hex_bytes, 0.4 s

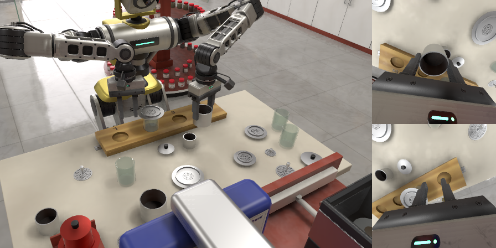R -163 603 893, 4 99 -13, -96 1 -27, 34. L 84 608 926, 0 100 0, -70 0 -72, 62. Base. Camera 737, 2 58 81, 100 -4 0

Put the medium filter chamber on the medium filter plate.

A43BA09478037387FBB144C29F668E80080080085E800800800
